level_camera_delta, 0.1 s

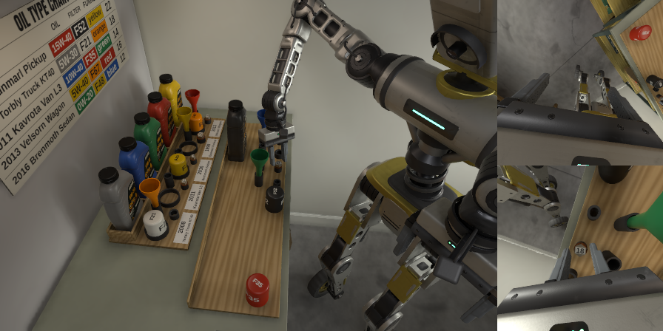R 104 753 812, 11 96 -24, -90 0 -44, 36. L 277 458 232, 0 100 0, -50 0 86, 110. Base. Camera 812, 0 69 72, 100 0 0

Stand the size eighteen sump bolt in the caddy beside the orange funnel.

R500503500504533500500 L500500500 B500500500
